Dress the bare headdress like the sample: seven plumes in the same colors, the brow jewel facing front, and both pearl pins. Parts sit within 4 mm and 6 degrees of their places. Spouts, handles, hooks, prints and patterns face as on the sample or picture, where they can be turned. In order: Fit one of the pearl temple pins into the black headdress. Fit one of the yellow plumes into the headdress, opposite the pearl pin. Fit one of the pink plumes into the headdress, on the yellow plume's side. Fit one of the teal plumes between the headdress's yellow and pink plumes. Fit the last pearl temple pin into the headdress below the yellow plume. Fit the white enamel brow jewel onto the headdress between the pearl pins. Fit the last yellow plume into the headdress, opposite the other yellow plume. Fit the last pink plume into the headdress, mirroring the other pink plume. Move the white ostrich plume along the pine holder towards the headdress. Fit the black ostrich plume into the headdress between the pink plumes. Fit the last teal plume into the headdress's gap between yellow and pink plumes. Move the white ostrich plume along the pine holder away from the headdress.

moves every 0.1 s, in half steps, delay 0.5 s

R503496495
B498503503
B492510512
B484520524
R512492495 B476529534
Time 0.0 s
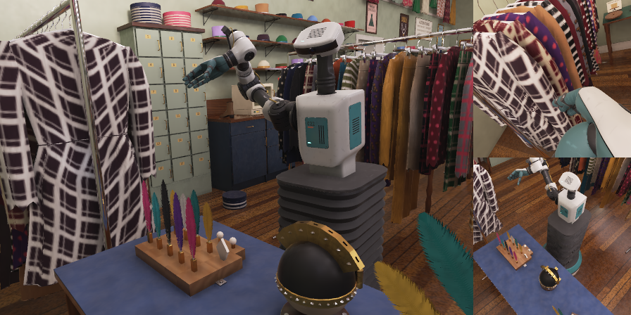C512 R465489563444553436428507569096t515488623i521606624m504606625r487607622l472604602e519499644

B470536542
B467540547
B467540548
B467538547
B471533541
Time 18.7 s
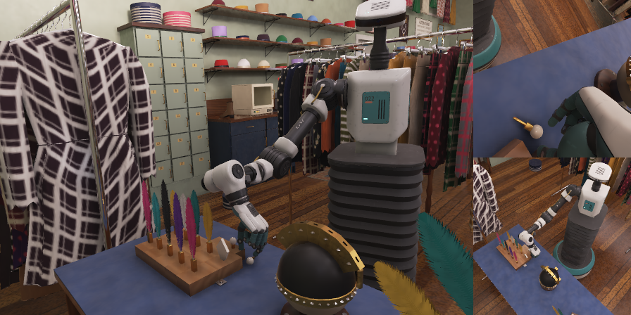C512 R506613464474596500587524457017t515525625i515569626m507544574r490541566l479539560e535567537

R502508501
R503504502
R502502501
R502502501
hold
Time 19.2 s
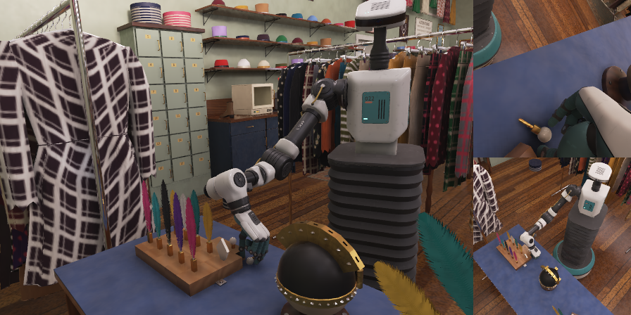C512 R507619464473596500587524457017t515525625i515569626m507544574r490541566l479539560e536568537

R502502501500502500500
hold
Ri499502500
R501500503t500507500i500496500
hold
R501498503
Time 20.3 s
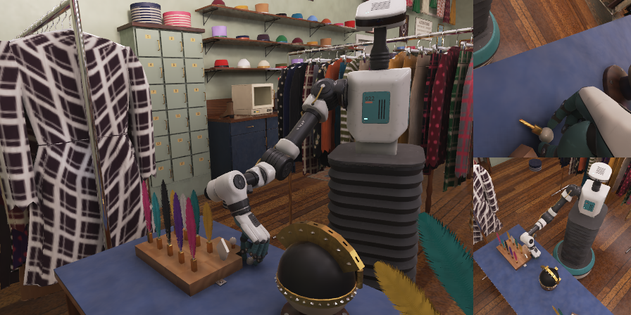C512 R507620464474596499587523456009t515530625i515564625m507544574r490541566l479539560e537568537

Ri501492498m500500497r500500497
Rm500500497r500500497l501501497
Rm500500497
Rm500500497r500500497
R502494501m500500497r499500497l500500498
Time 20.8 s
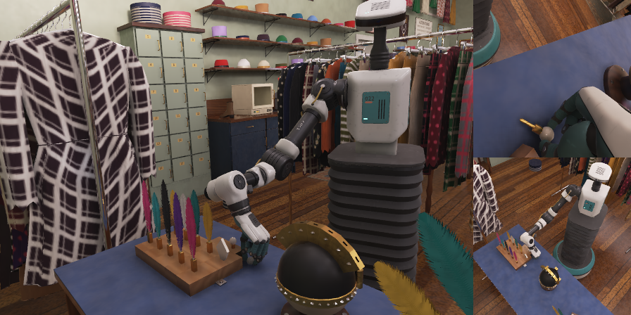C512 R507620464473596499587524456006t515533624i516563625m507544572r490540563l479539557e537569538

R502488501
R503480499m500500497r500501497l500500498
R503472499
R502468501m500500497l500501498
R502468501
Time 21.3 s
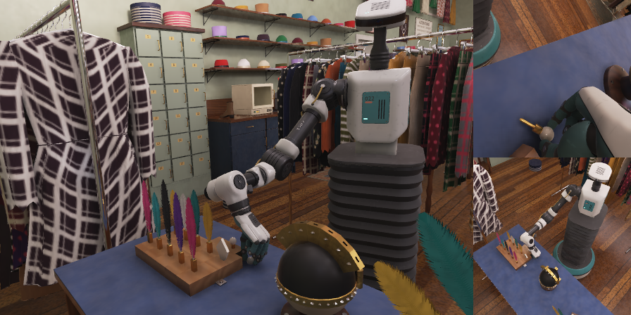C512 R507620464473596499587524456006t515533624i515563625m507544567r490540559l479540554e537569538

R502470501m500501498r499501499
R502476501
R502484501
hold
hold
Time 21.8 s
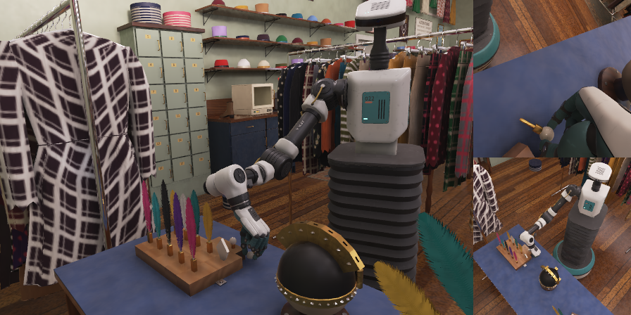C512 R507615464473596499587524456006t515533624i515563625m507544564r490541557l479541551e536568538

hold
R506492497495498501500
R510486490487496502500
R514478483480492502500
R517474478476490502500
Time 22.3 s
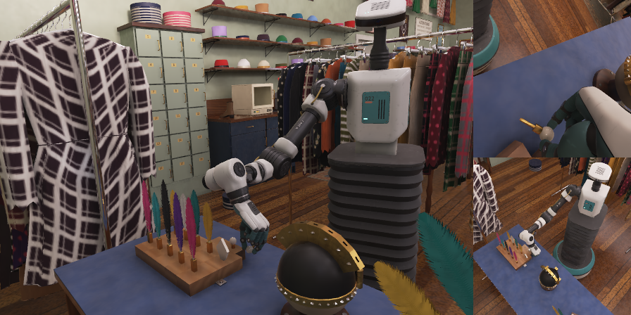C512 R507611464473596499587524456007t515533624i515563625m507545562r490542556l478541551e535567538

R520470473470490504500
R523468472467488504500
R526466471465488505500
R526466471465488505500
R524466470463488504500
R524466470465486505500
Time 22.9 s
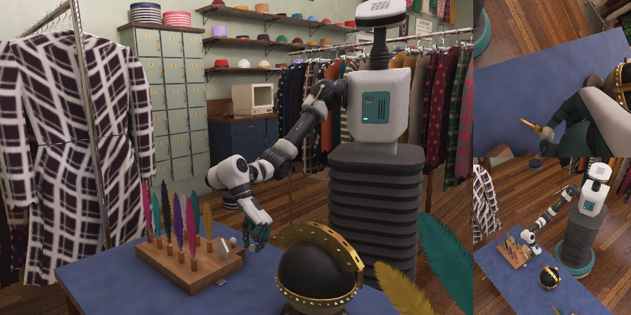C512 R509608460472595486588519458007t515533624i515563625m507545562r490542556l478541551e536569540

R526466471465488505500
R528466472465488505500
R526466471465488505500
R526466471465488505500
R529466470463488504500t500507498i502491497r500501500l500501500
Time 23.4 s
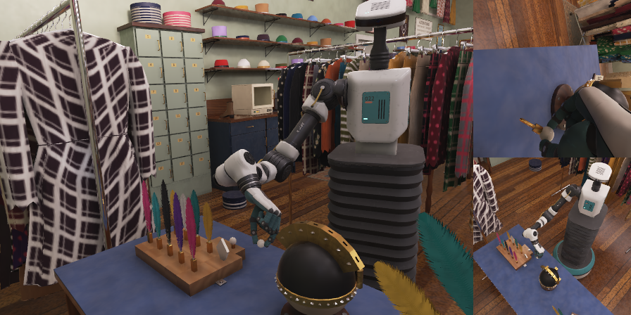C512 R515599450472583451592510463007t515533624i515563625m507545562r490542556l478541551e538573546

R529466470464490507500
R528466472464490507500
R529464473462490506500
R530466471463490504500
R530470471465490505500
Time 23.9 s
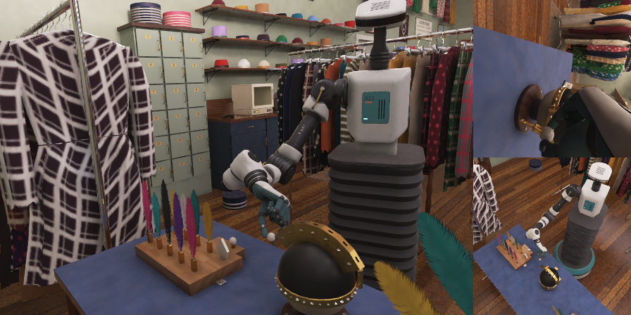C512 R522589441475562425596504471007t515533624i515563625m507545562r490542556l478541551e542577548

R529472473466492506500
R527476474469492505500
R525480477475494504500
R520486481480494502500
R513500489487496502500t501509498i500493498
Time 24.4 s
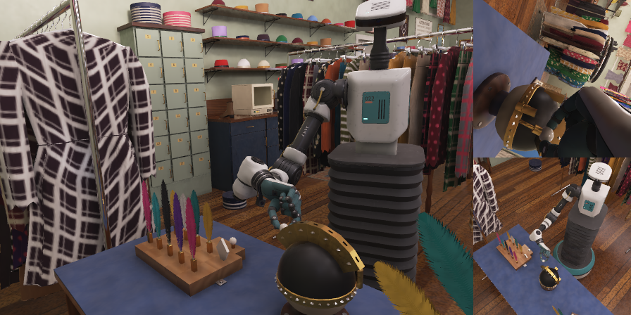C512 R528581434480536409598501479007t515532624i516562624m507545562r490543556l478542551e548580547

R507510495
R505510499
hold
hold
hold
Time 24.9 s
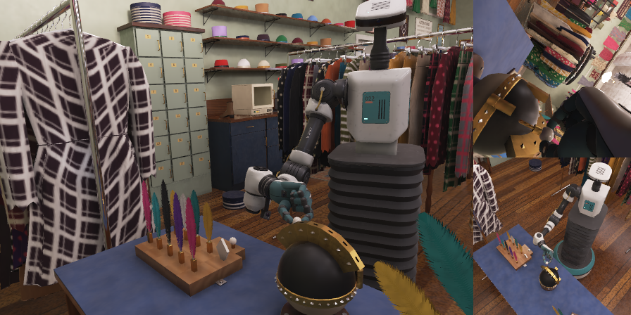C512 R534575427485511402599500485007t515532624i516562624m507545562r490543556l478542551e554582542

R505498503499500497500
R505500503500500496500
R505500503
R503500502
R504502500498500499500
R503504499
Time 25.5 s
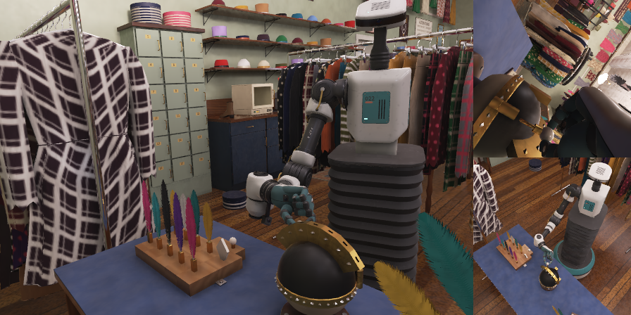C512 R535577426486509401599500486007t515532624i515563625m507545562r490543556l478542551e555582541

R502506501500500500500
R502506501
hold
hold
hold
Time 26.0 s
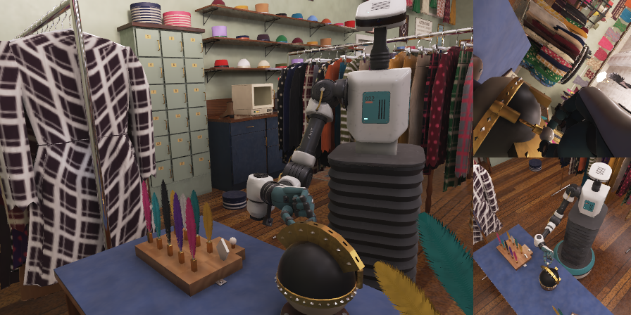C512 R535578426486509401599497486007t515532624i515563625m507545562r490543556l478542551e556582542

hold
hold
R502500501
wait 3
R502504501t502510497i502490497
R502508501
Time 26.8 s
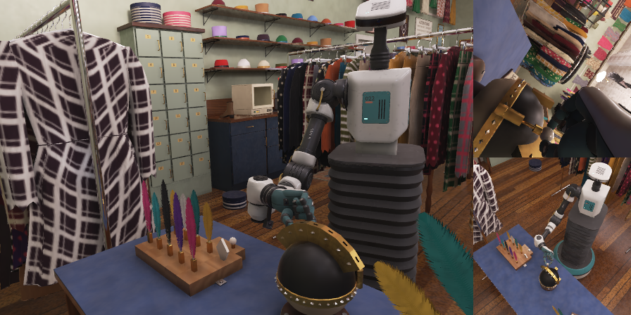C512 R535580426486509401599497486007t515532624i515563625m507545562r490543556l478542551e556583542

R504512500
R504514500
R502516501502500501500
R500516500
R502512501
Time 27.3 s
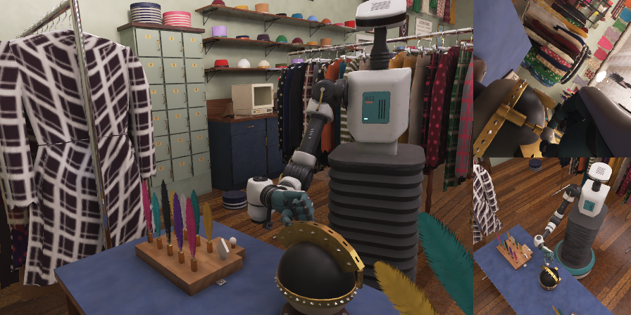C512 R535581426486509401599497486007t515532624i515563625m507545562r490543556l478542551e556583542

R502508501
R502506501
R502504501
hold
hold
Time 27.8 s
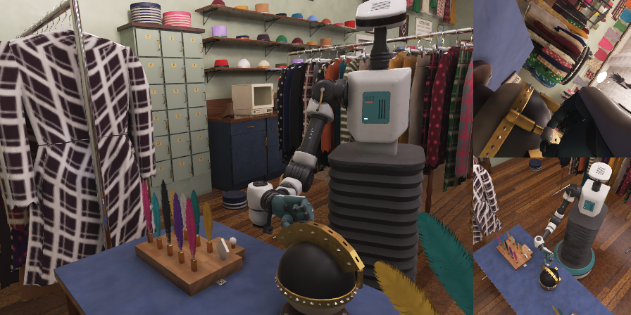C512 R535585426486509401599498486007t514533624i516563625m507545562r490543556l478542551e557583542

R502500501t502505499i501495499
R502498501t501500500i500499500
Rt500498500i500502500
R502498504t500498500i500502500
R505496515
R506494529
R499494538500502500500t501497500i500499500m500499503r500499502l500499502
R487498543500504500500i499500500m500498507r500497504
R467506550504508498500i500501500m500498508r500498506l501498505
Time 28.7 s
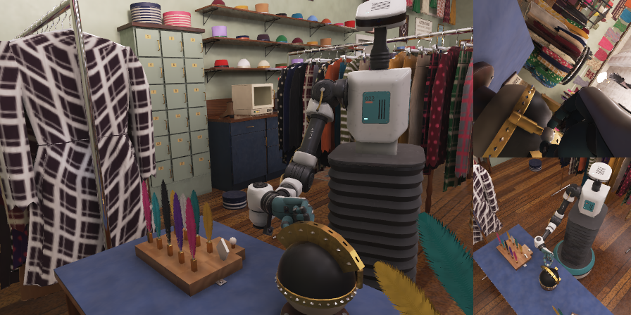C512 R535585426486510401599498486009t514531624i515565625m507545562r490543556l478542551e557583542

R450512559507512495500m499500507r500499504l501499503
R435516564509514496500l501498504
R427518571509516496500m500500502r500500502l501498503
R424520572510518494500m500500502r500500502
R424520572510518494500m500500502r500500502l500500502
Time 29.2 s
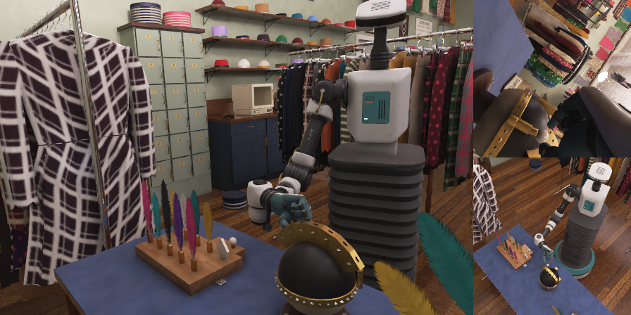C512 R534586435484510402599497484012t515528624i515566625m507543567r490541559l478541553e556585552

R428520569510518494500r500500502
R427520571512518495500r500500502
R424520572512518495500
R425518570512518495500
R425518570512520495500
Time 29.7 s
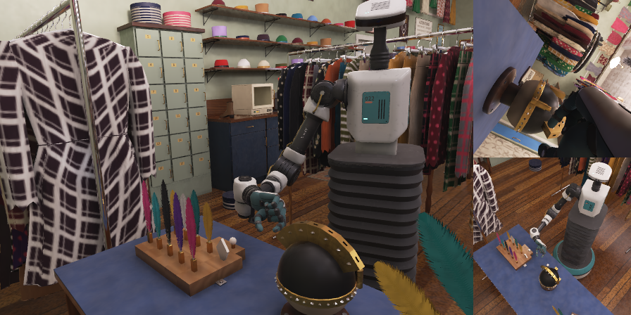C512 R515592453472520406595495470013t515527624i516567625m506543573r490540564l479538558e546581570

R424516572512520495500
R426518573512520495500
R426518573512520495500
R428518572512520495500
R428516572512520495500
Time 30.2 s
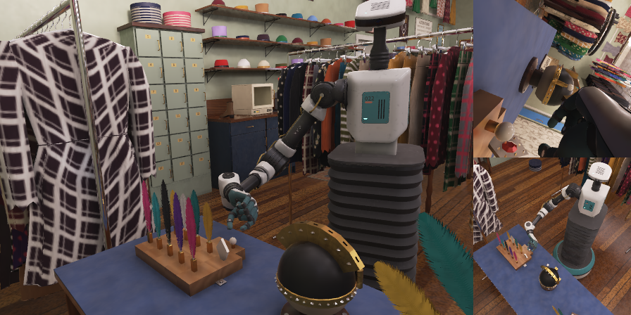C512 R496597470460530413590494457013t515527624i516567625m506543574r490540566l478539559e540575582

R425516570511520497500
R423512562513520498500
R428508549510518499500
R436506535507516500500
R452508519505512499500
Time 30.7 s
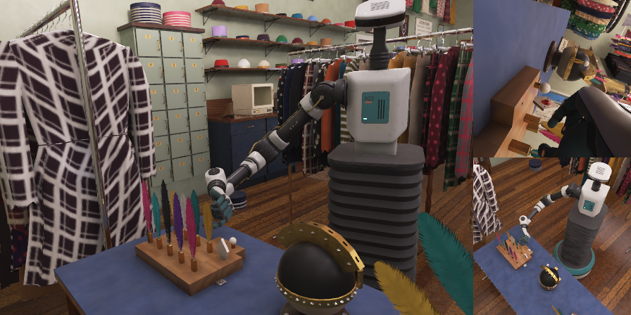C512 R475603490448541425581495441013t515527624i516567625m506543574r490540566l478539559e533565592

R466506503504508500500
R478506494
R485508489
R489508487
R491506488
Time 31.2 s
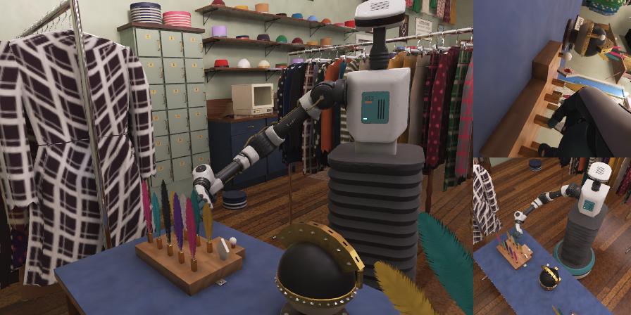C512 R456607505438549439570499428013t515527624i516567625m506543574r490540566l478539559e529560593

hold
hold
hold
hold
hold
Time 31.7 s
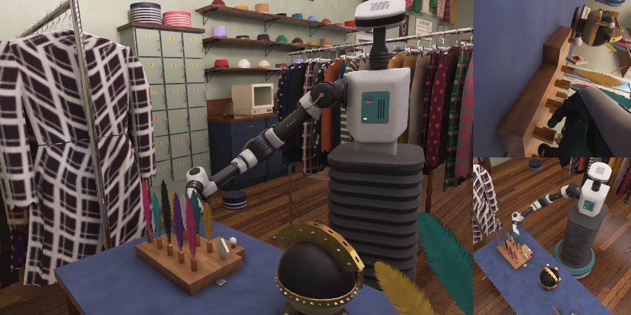C512 R448610504436550442567500426013t515527624i516567625m506543574r490540566l478539559e528563583

R503494499
hold
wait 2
R503496499t500504500i499497500
R501494498
Rt500504500i500497500
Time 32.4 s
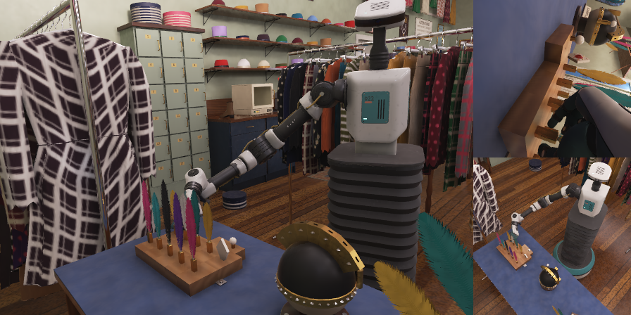C512 R448610503436550442567500426013t515527624i516567625m506543574r490540566l478539559e527563583

Rt500504500i500496500
hold
Rt500503500i500496500
Rt500504500i500496500
R503494499i500496500
R503482499t500502499i500498499
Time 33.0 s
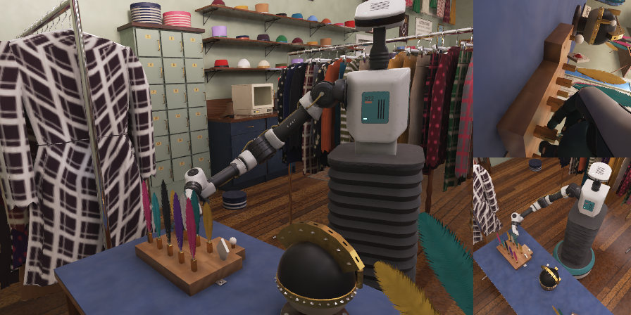C512 R448610503436550442567500426007t515531624i515564625m506543574r490540566l478539559e527563582

R504468500t501506498i501494498m500500498r500500498l500501498
R503458502m500500497r500500497l501500497
R504456505502500501500t501507498i501493498l501501497
R511460513507498500500m500500497r500500497l501501498
R522466522513498501500m500500497r500500497l500500498
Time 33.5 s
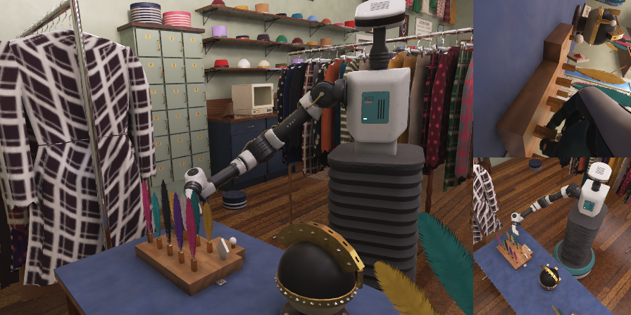C512 R448610503436550442567500426003t515534625i515561626m506543574r490540566l478539559e527563582

R539472516521496503500m500500497l500500498
R554476503526494503500m500500497r500500497l500500498
R559478486526496503500
R557480473526498503500m500500497r500501498l500501498
R556480467525498505500
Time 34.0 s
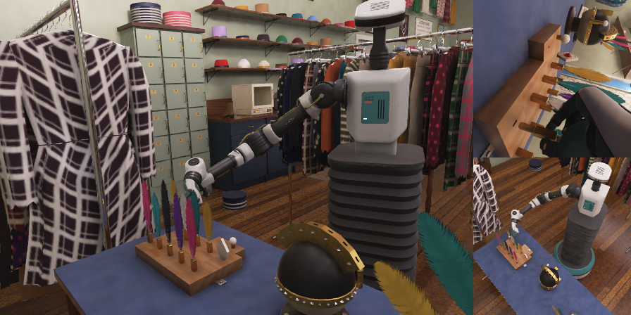C512 R449601505436552443568503427001t515535624i516559625m506544570r490540562l479540556e525557590

R555480469522498506500
R554480474519500507500m500501499r500501499
R554480478517502507500
R555478481517502507500
R560476484518502508500
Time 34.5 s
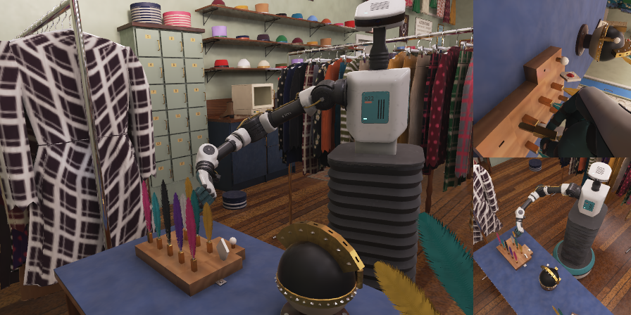C512 R464596502435562455569523432001t515535624i516559625m507544566r490541558l478541552e520542600

R565474487518502508500
R575470490517504510500
R585466496518506513500
R595462504518506517500
R594462508516506516500
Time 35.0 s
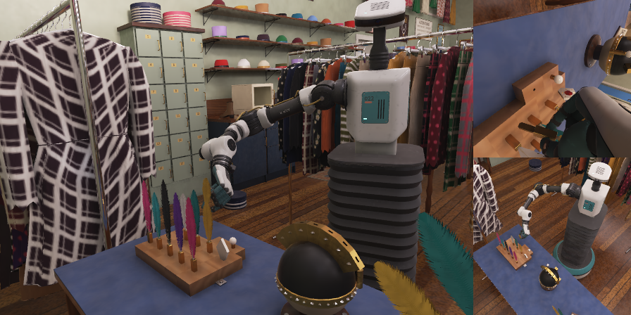C512 R476592497431563465567537436002t515535624i516559625m507545565r490542558l478541552e518537599

R585464512514506515500
R570470515509506512500
R555476513506506510500
R540482511505504507500
R526488508504502505500
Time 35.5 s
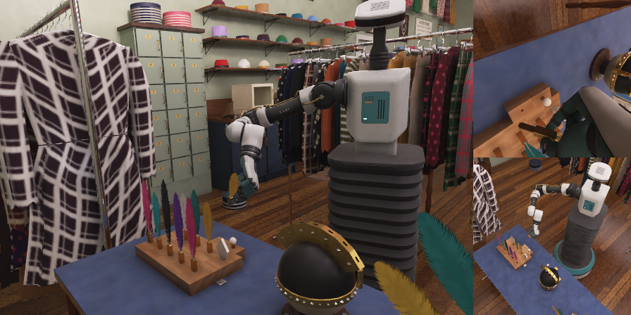C512 R499583497422558479558557441001t515535624i516559625m507545565r490542558l478541552e517538596

R514492504
hold
hold
hold
hold
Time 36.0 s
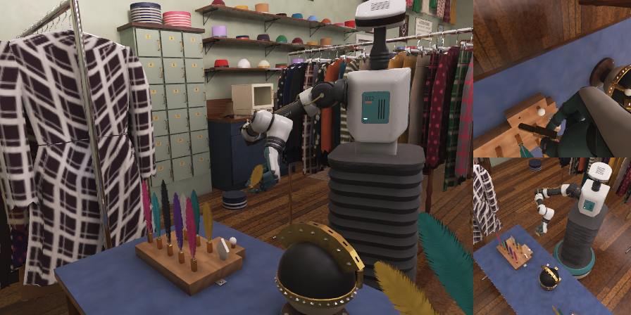C512 R511577500416552485551564443001t515536624i516559625m507545565r490542558l478541552e519546592

hold
R502500497
hold
R502498497
hold
hold
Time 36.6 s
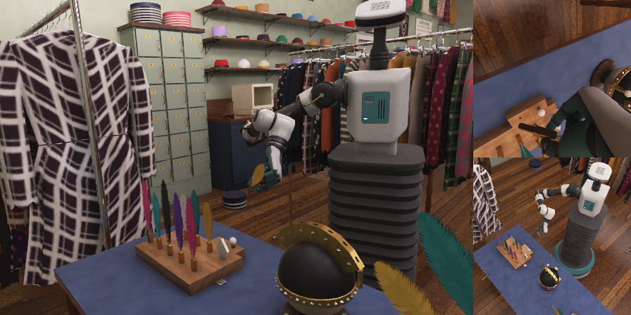C512 R512577501416552485550565443001t515536624i516559625m507545565r490542558l478541552e519547592

hold
B503504502
B508512505
B514521509
B519529512
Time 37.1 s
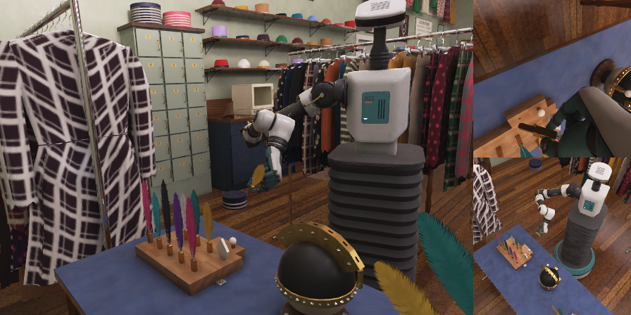C512 R512577500416552485550565443001t515536624i516559625m507545565r490542558l478541552e520548591

B523536515
R504498493 B527543518
B531548521
B534552522
B535555523
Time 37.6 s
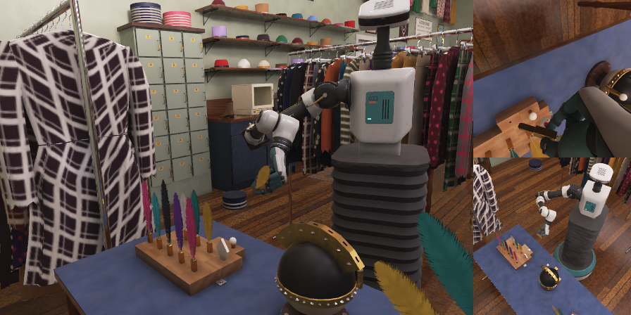C512 R518577490416552483552565444001t515536624i516559625m507545565r490542558l478541552e524549579

B536556524
B536557525
B535556524
B534553523
B532549521
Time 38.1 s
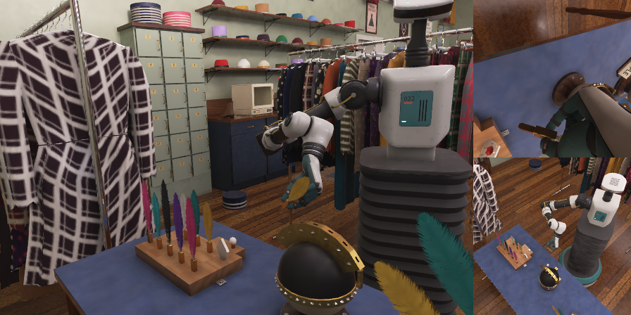C512 R540577453418552477556565448001t515536624i516559625m507545565r490542558l478541552e538549544

B529546520
B525540517
B521532514
B516524510
B511516507
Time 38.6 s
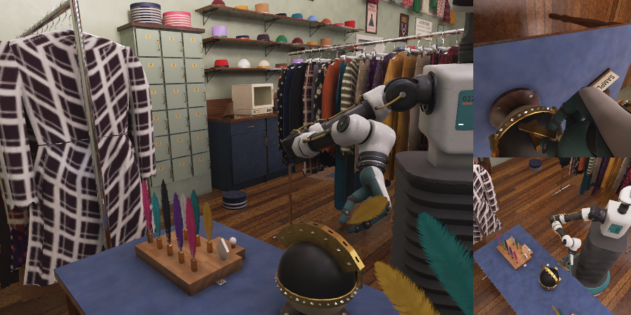C512 R565577418420552470560565453001t515536624i516559625m507545565r490542558l478541552e553548513

B505508504
hold
hold
hold
hold
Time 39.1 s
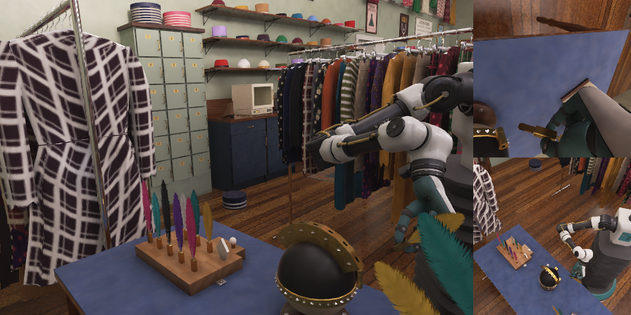C512 R583577396422552466562565457001t515536624i516559625m507545565r490542558l478541552e567547488

hold
hold
hold
hold
R489492487500502504500
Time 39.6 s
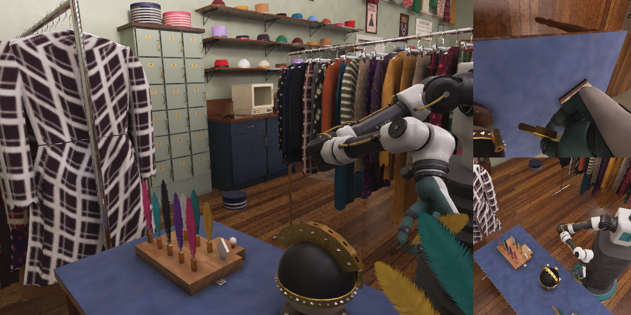C512 R583577396422552465563565457001t515536624i516559625m507545565r490542558l478541552e569548485

R475486472498502511500
R459480455500504516500
R448476447500506521500
R445474443500506523500
R451474449500506521500
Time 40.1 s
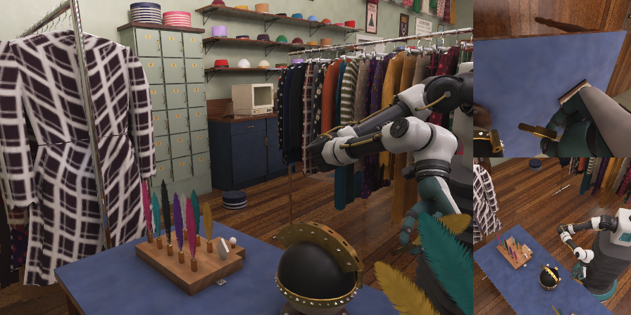C512 R583577395422552466562565457001t515536624i516559625m507545565r490542558l478541552e569548485

R459480458500504516500
R468486472499502513500
R477496491499502509500
R485504505
R493506508
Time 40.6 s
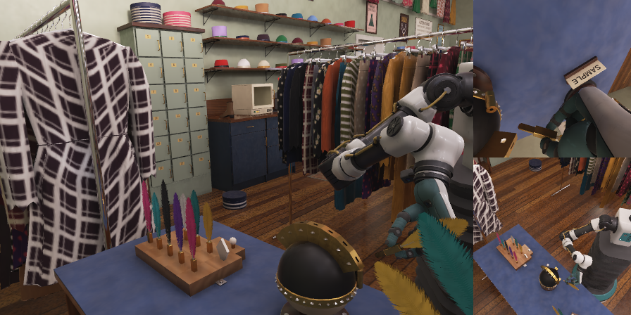C512 R570572383413539469549574454001t515536624i516559625m507545565r490542558l478541552e575559475

hold
hold
hold
R500496504496496495500
R497494510493494492500
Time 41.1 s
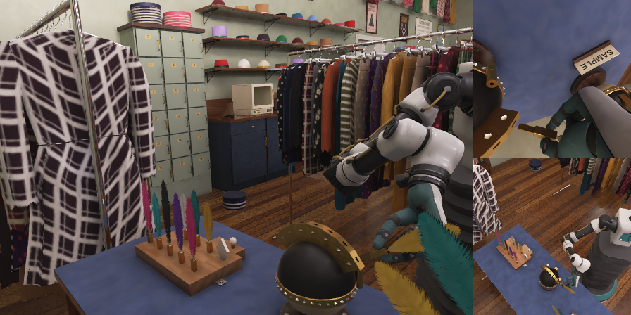C512 R563571379410532471542578453001t515536624i516559625m507545565r490542558l478541552e577561470

R495496509495496493500
R499498506
R500502504
R500502504
R498502503
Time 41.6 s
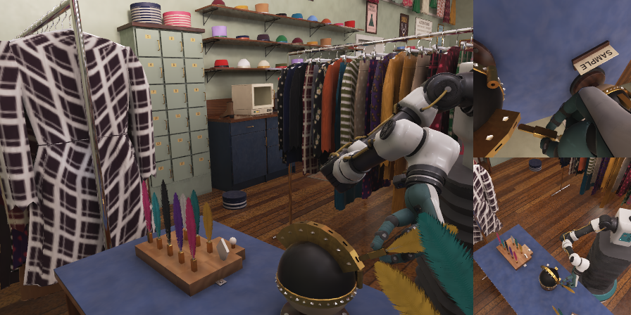C512 R562571380411534468546575452001t515536624i516559625m507545565r490542558l478541552e574557474

hold
hold
hold
R497502505t503508498i501491497m500500499r499501499l500501500
R495506509498500499500t503509498l500501499
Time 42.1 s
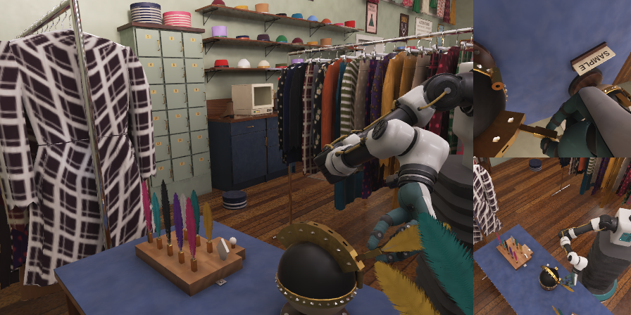C512 R561572381412535467547574452001t515536624i516559625m507545565r490542558l478541552e572555477

R493508512
R490508513m500500499r500501499
R490510513
R491508511
R495508509
R496504507
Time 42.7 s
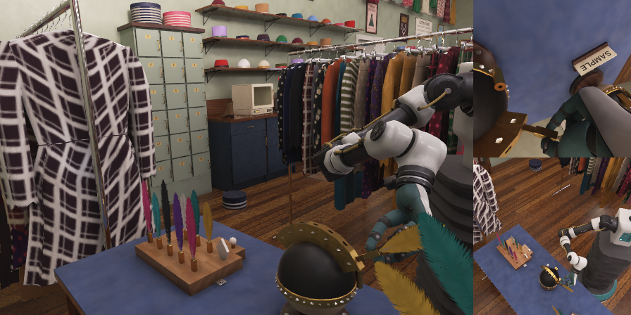C512 R560573381412535467547574452001t514536624i516559625m507545564r490542557l478542552e571553478

R497504505
R497502505
R498502503500500500500
hold
hold
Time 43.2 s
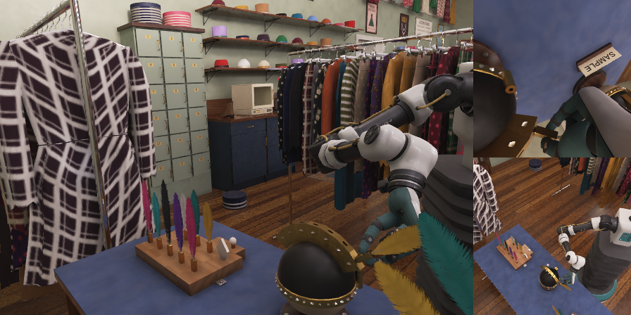C512 R558575384412535467548573451000t514537624i516559625m507545563r490543556l478542551e568548483

R499500502t504506498i501493498
R502498501t501502499i500498499
R502498501500500500500t500499500i500501500
R503496502t500497500i500503500
R513492505t500495500i499505500
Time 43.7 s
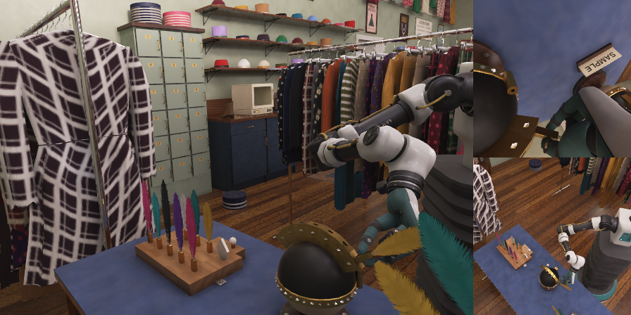C512 R558576384413535466548573451000t514537624i516559625m507545563r490543556l478542551e568547484

R525486510t501491500i499507500m500498503r500498503l501498502
R531480511501500498500t501493500m500499504r500499503l500499503
R528476512505502496500i500502500m500499508r500498507l501498506
R516466509508502491500
R504458509511502485500m500500503r500500504l500500503
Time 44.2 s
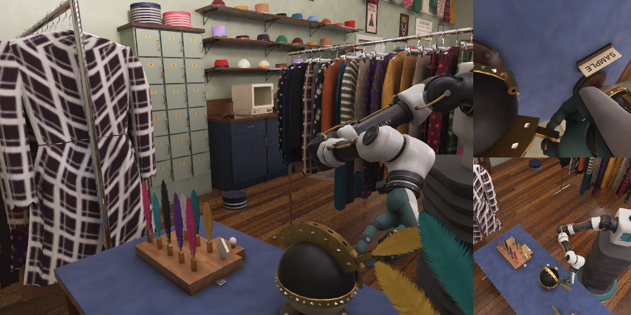C512 R558576385413535466548573451004t514535624i516562625m507545563r490543556l478542551e568547484

R490450510514504480500m500500502r500500502l500500502
R479448509516504477500m499500502r500500502l500500502
R465452501514502476500
R451460493511500474500m500500502
R443470488504498472500r500499501
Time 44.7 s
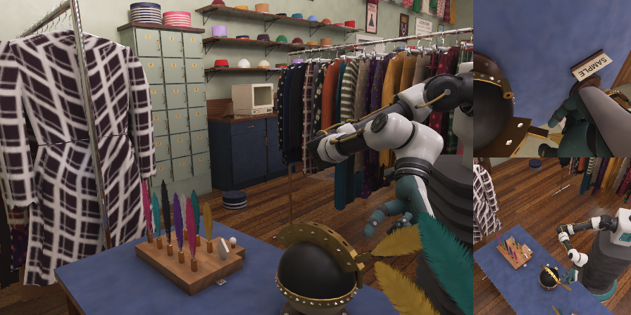C512 R563570387414540468551572453013t514527624i515567625m507543571r490541563l479539557e567545482

R438478487499496474500
R446482490497496477500
R456486493497496482500
R468490495498496487500
R479492500498498492500
